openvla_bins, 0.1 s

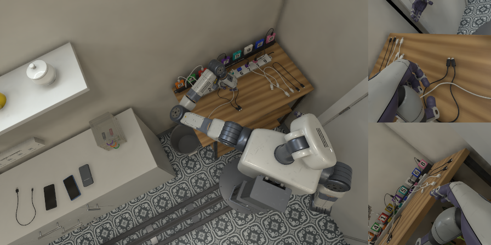R 666 -6 1413, -91 -34 22, 39 -89 23, 96, tips 15 -12 123, 21 106 124, 4 106 125, -13 107 122, -28 104 102. L 263 -200 1422, -3 28 96, -97 -24 4, 9, tips 17 -30 106, 18 -65 108, 7 -44 74, -10 -40 66, -22 -39 59. Base. Camera 2256, -13 -31 -94

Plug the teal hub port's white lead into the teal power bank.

131 126 128 128 128 128 255 128 128 128 128 128 128 128 128 128 128 128 128 128 128 128 128 128 128 128 128 128 24 128 128 128 128 128 128 128 128 128 128 128 128 128 128 128 125 131 128
